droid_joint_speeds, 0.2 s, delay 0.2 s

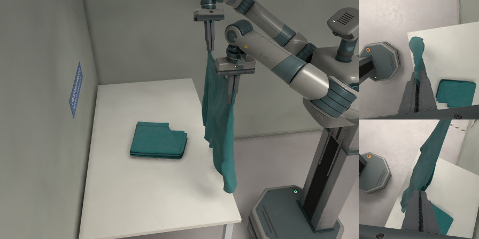R joints 127 36 -96 78 -46 92 -56, 607 -158 1420, 0 43 -90, 97 24 11, 3. L joints 125 32 -95 81 119 -106 -37, 607 195 1373, 0 -3 -100, 100 0 0, 4. Torso joints 789. Base. Camera 926 1119 2007, -11 -79 -60, -99 14 -1

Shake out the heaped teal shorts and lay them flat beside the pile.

[0.01, -0.09, 0.00, -0.22, -0.01, 0.10, -0.08, 0.97, 0.10, -0.09, -0.19, -0.20, 0.11, 0.01, -0.15, 0.96, -0.001, 0.000, 0.000, 0.00]
